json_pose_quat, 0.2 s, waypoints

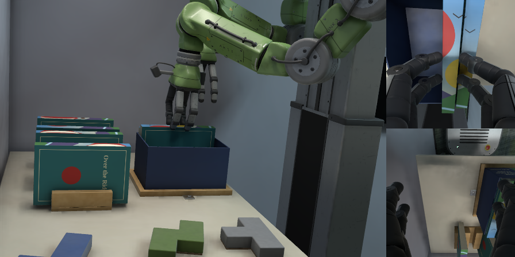R 200 -190 205, 0 0 -100, -4 100 0, 126, tips 18 -74 147, 18 74 147, -18 74 147, -18 -74 147. L 297 -35 149, 7 -4 -100, 2 -100 4, 22, tips 18 18 146, 18 -19 147, -18 -20 146, -18 18 147. Camera 617 1116 372, -29 -94 -19, -96 28 9
{"right": {"position": [0.200, -0.190, 0.205], "rotation": [0.000, 0.018, -1.000, 0.000], "gripper": 0.126, "thumb": [0.018, -0.074, 0.147], "index": [0.018, 0.074, 0.147], "middle": [-0.018, 0.074, 0.147], "ring": [-0.018, -0.074, 0.147]}, "left": {"position": [0.297, -0.035, 0.149], "rotation": [0.020, 0.999, 0.011, 0.034], "gripper": 0.022, "thumb": [0.018, 0.018, 0.146], "index": [0.018, -0.019, 0.147], "middle": [-0.018, -0.020, 0.146], "ring": [-0.018, 0.018, 0.147]}}

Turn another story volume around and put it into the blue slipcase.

{"left": {"position": [0.317, -0.029, 0.157], "rotation": [0.014, 1.000, 0.007, 0.022], "gripper": 0.026, "thumb": [0.018, 0.022, 0.146], "index": [0.018, -0.022, 0.146], "middle": [-0.018, -0.022, 0.146], "ring": [-0.018, 0.022, 0.147]}}
